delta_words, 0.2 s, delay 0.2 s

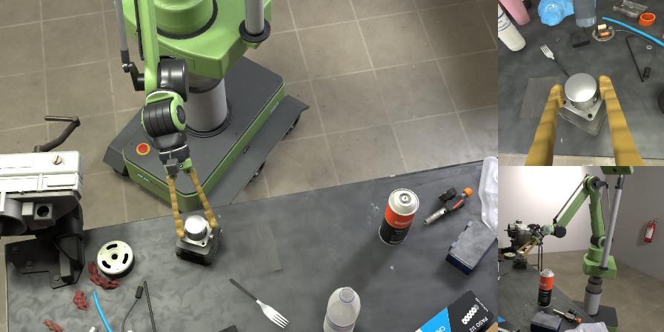R -153 1529 705, 25 64 -73, -94 -1 -33, 57. Camera 2437, -2 87 49, 100 2 0

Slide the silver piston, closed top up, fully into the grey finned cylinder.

R up 7 tipaway 3 ccw 1 open 9
